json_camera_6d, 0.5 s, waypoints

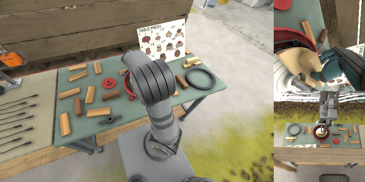R 19 -135 731, 52 46 72, -29 -70 66, 23, tips 13 20 104, 20 56 106, 6 56 105. Base. Camera 654, 0 -57 -82
{"arm": {"position": [0.019, -0.135, 0.731], "rotation": [-0.803, 0.551, 0.229, -0.291, -0.696, 0.656], "gripper": 0.023, "thumb": [0.013, 0.020, 0.104], "index": [0.020, 0.056, 0.106], "middle": [0.006, 0.056, 0.105]}, "base": [0.000, 0.000, 0.000]}

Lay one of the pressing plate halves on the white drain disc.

{"arm": {"position": [0.020, -0.124, 0.738], "rotation": [-0.802, 0.551, 0.229, -0.291, -0.696, 0.656], "gripper": 0.009, "thumb": [0.015, 0.043, 0.097], "index": [0.018, 0.042, 0.102], "middle": [0.005, 0.045, 0.101]}, "base": [0.000, 0.000, 0.000]}
